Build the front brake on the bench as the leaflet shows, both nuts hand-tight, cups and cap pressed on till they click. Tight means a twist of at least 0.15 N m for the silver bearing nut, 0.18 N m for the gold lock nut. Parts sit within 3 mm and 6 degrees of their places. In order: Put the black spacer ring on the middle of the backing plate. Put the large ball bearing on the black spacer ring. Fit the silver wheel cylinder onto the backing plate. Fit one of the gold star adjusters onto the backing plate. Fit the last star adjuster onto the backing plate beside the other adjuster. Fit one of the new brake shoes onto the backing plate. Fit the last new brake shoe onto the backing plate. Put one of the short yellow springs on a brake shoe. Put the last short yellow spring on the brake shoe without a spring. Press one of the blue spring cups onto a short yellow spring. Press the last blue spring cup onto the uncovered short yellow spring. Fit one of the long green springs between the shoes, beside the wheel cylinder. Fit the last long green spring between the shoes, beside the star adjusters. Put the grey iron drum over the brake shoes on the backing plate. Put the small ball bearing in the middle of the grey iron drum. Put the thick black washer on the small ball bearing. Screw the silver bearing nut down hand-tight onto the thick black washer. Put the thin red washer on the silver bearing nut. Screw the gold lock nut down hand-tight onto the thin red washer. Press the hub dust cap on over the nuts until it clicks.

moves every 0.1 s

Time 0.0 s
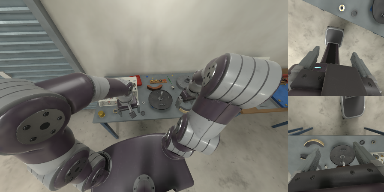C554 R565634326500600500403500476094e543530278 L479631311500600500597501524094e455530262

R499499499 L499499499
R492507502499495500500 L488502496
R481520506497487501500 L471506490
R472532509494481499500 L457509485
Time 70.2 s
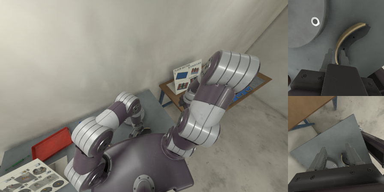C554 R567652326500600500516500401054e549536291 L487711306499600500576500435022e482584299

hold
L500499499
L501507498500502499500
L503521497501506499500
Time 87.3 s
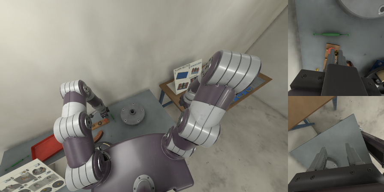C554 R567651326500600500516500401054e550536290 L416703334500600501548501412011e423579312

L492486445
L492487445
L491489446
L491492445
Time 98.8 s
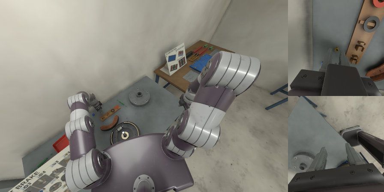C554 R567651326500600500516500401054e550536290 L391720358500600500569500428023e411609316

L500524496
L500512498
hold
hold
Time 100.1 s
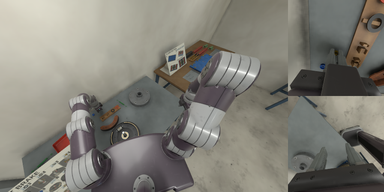C554 R567651326500600500516500401054e550536289 L391721358500600500569500428011e411613316

L501467499
L501476498
hold
hold
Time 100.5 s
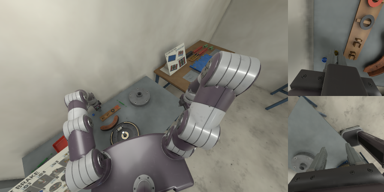C554 R567651326500600500516500401054e549536290 L391714358500600500569500428011e411604316

hold
hold
hold
L500498499
hold
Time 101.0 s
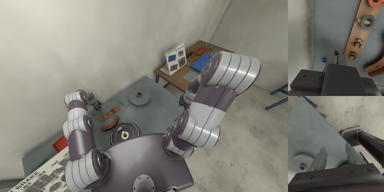C554 R567651326500600500516500401054e550536289 L391714358500600500569500428011e411604316

hold
hold
L515493491
L531487482
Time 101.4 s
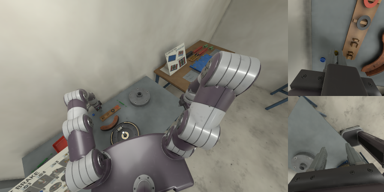C554 R568651326500600500516500401054e550536289 L395712356500600500569501428011e413601316

L542481477
L547480475
L549480475
L549480474
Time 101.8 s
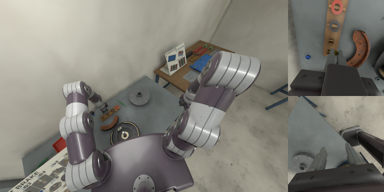C554 R567651326500600500516500401054e549536290 L414704346499600501569501428011e422585316

L548481474499501499500
L548482474
L549485474
L551488473
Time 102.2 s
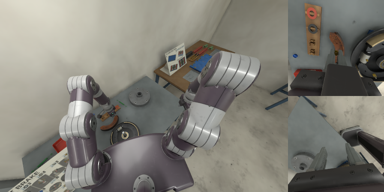C554 R567651326500600500516500401054e549536290 L434697335499600500569501427011e435574314

L551492473
L551495472
L551497472
L551499473
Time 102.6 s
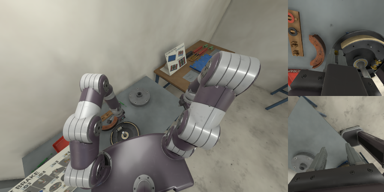C554 R567651326500600500516500401054e549536290 L452695326499600500569501427011e451569311

L552500473
L550500473
Re500500501 L545499475e539500483
Re500500501 L535499480500500499500e529500481
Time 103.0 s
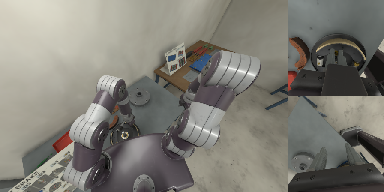C554 R567651326500600500516500401054e549536290 L473695314500600500569500427011e468568307

L522499488e518500487
L510498495
hold
L500499500
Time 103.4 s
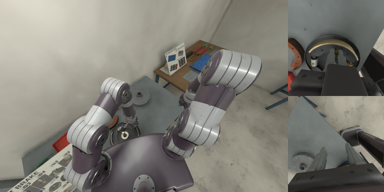C554 R567651326500600500516500401054e549535290 L478695312500600500569500427011e473568303

hold
hold
L497509495
L494519492500500501500
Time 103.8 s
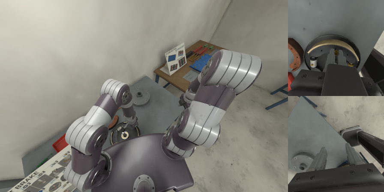C554 R567651326500600500516500401054e549535290 L477698311500600499569500427011e472570302

L494519494
Re500500501 L497514497e498515498
Re500500502 L499512499e497513495
Re500500502 L499511499e498512497
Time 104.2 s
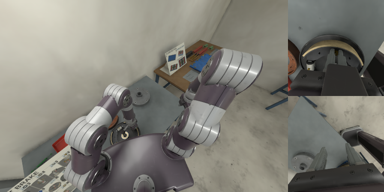C554 R567650326500600500516500401054e549535290 L476704310500600500569500427011e473576303

L499508499
L499505499
L499502499
hold
hold
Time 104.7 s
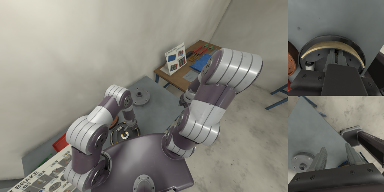C554 R567650326500600500516500401054e550535291 L476706310500600500569500427011e473579303

L499502499500501500514
L499502499500501500508
hold
hold
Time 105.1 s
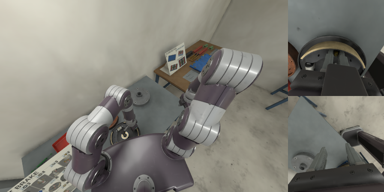C554 R567650326500600500516500401054e549535290 L476706310499600500568500427019e473579303

L500496499
L499492498
L499484498
L499473499
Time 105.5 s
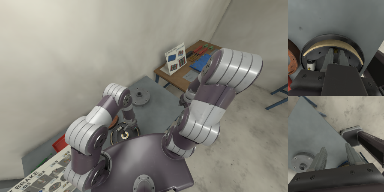C554 R567650326500600500516500401054e549535291 L476701310500600500568500427019e473576303

L490474502
L472486506
Re500500501 L455496509e461497507
Re500500502 L445500510e453502503
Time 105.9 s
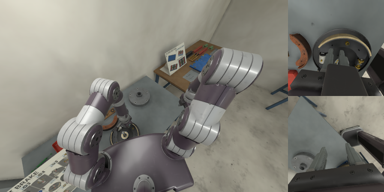C554 R567650326500600500516500401054e549535291 L464696314500600500568500427019e463569304

Re501500502 L442501511500499500504e452504500
Re501500502 L441502512e452505501
L442504514500500501503
L444506516
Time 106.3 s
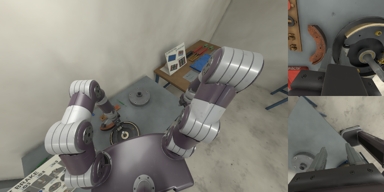C554 R567650326500600500516500401054e550534291 L441697320501600499568499427026e443571304

L444508519500500501503
L445510522
L445512522501500501503
L446512522
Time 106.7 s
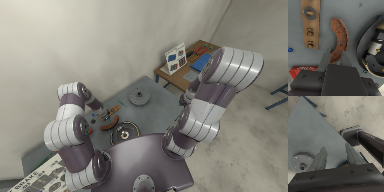C554 R567650326500600500516500401054e550534291 L419702329501600499568499427032e427577307

L447512523
L448513523
L448513523
L447513524
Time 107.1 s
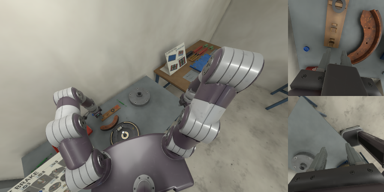C554 R567650326500600500516500401054e550534291 L397708339501600499568499427032e414588308

L447513524500499501504
L448513523
L451512522501500501497
L457511519
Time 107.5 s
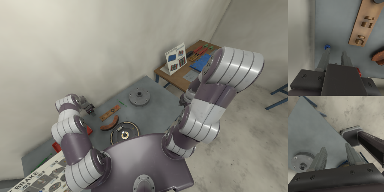C554 R567650326500600500516500401054e550534291 L377713349501600499569498427033e404604308

L470508513
L485503506
hold
hold
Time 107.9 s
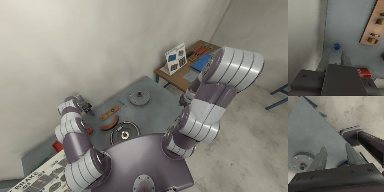C554 R567650326500600500516500401054e550534291 L371715352501600499569499427033e401613308

hold
hold
hold
L502515499
L503529499501500501500
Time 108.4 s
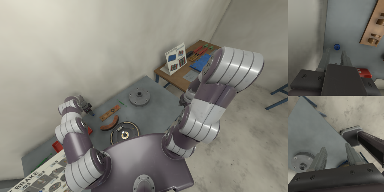C554 R567650326500600500516500401054e550534291 L371717352500600500569500427033e401615308

L503527499
L501513500
hold
L501500498
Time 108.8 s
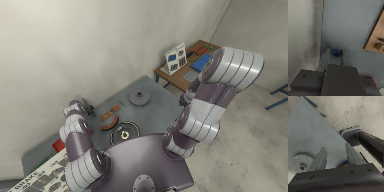C554 R567650326500600500516500401054e550534291 L372724352500600500569500427033e402622307

hold
L501499499500500500475
hold
hold
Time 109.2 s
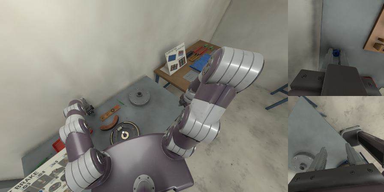C554 R567650326500600500516500401054e550534291 L372724352500600500569500427021e402622308

L500499499
L500498499
L500494499
L501487499
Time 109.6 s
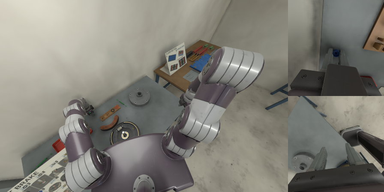C554 R567650326500600500516500401054e550534291 L372723352500600500569501427021e402621307

L501474499
L501467498
L500475499
hold
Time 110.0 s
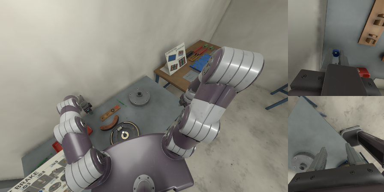C554 R567650326500600500516500401054e550534291 L372713352499600500569501427021e402610308

hold
hold
L517493492
L535487486
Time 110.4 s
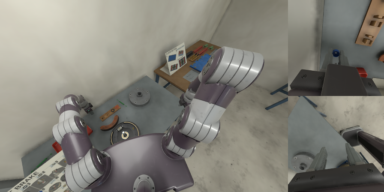C554 R568650326500600500516500401054e551534290 L376712350499600501569501427021e403607308

L547482482
L552481480
L554481479
L553481480
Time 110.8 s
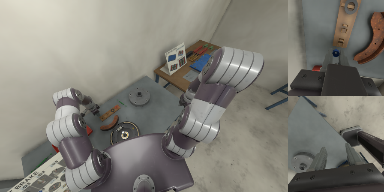C554 R567650326500600500516500401054e550534291 L397704342499600501569502427021e412589308

L553481480
L553482479
L553484479
L554486479
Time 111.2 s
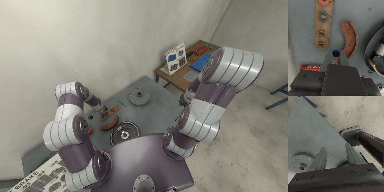C554 R567650326500600500516500401054e550534291 L415698335499600501569502427021e425577306

L555489478
L555492478
L556496478
L556498479500500498500
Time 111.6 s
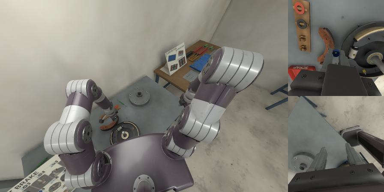C554 R567650326500600500516500401054e550534291 L438694327499600501569502427021e441570304

L555499479
L556499478
L556500478
L554500479
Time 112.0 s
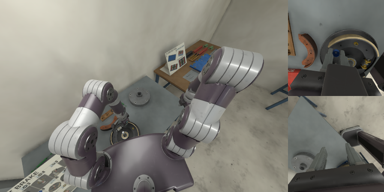C554 R567650326500600500516500401054e550534291 L463694317499600501569501427021e458569301

L548499481
L539499484500501498500
L524500489
L511500494
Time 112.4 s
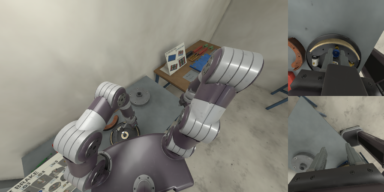C554 R567650326500600500516500401054e549534291 L477694312500600501568500427021e469568298

hold
hold
hold
hold
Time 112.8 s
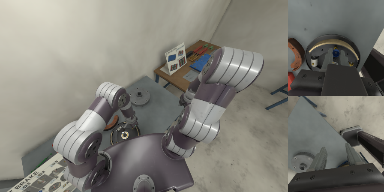C554 R567650326500600500516500401054e550534291 L477694311501600501568500427021e470568297

L498510496501500499500
L496519494503500498500
L495519495
L497514497
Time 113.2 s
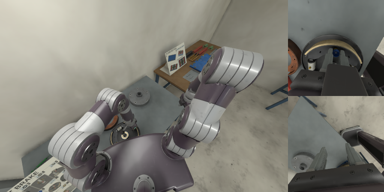C554 R567650326500600500516500401054e550534291 L476701310502600503568501427021e469574295

L499509498
L500507499
L500504499
L500504499
